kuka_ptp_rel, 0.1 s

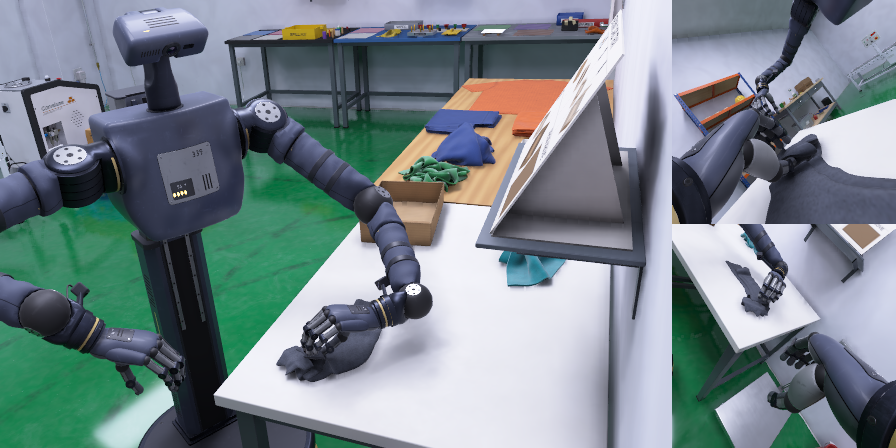R joints 69 80 -86 115 110 -36 -42, 452 -259 907, 9 15 -98, 49 85 17, 52, tips 15 13 125, 21 80 125, 4 80 125, -13 81 122, -27 83 109. L joints 50 28 -66 60 -38 81 76, 485 47 841, -25 -65 -71, 26 67 -70, 22, tips 15 -28 124, 21 -65 125, 4 -65 125, -12 -66 122, -27 -67 110. Torso joints 681. Base. Camera 1333 -475 1575, -74 52 -42, 60 79 -8

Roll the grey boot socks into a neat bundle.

R: PTP_REL {A1 0.03, A2 -0.04, A3 -0.01, A4 0.03, A5 -0.11, A6 -0.01, A7 0.13}
R: GRIP(52.3)
L: PTP_REL {A1 0.55, A2 0.74, A3 -0.35, A4 1.50, A5 -0.86, A6 -0.91, A7 1.03}
L: GRIP(22.2)
